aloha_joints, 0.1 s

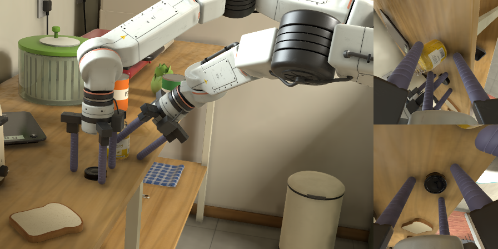R joints 102 30 55 70 89 78 -122, 728 -240 15, 0 0 -100, -75 -66 0, 83. L joints 95 -21 62 67 41 59 -19, 647 -341 44, 64 -29 -71, -64 29 -71, 72. Torso joints 780. Camera 808 1031 573, -20 -92 -33, -98 18 8
[1.667, -0.364, 1.081, 1.163, 0.712, 1.024, -0.329, 0.62, 1.774, 0.529, 0.951, 1.223, 1.550, 1.368, -2.121, 0.72, 0.780]

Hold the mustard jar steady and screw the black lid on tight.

[1.664, -0.366, 1.081, 1.155, 0.713, 1.020, -0.332, 0.62, 1.774, 0.529, 0.952, 1.222, 1.550, 1.368, -2.120, 0.72, 0.780]
